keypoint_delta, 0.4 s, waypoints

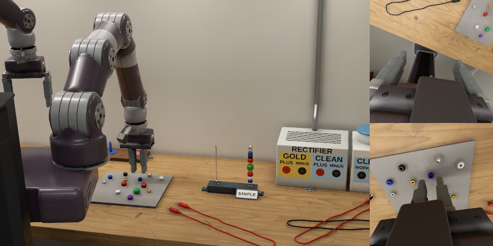R -164 770 1717, 1 100 0, 98 -1 -20, 22. L -436 507 1587, 0 100 0, 100 0 -1, 94. Base. Camera 823, -1 34 94, 100 3 0

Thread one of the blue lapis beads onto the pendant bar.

R500532499499499501499500501 L500500499501500501501500501 B500500500
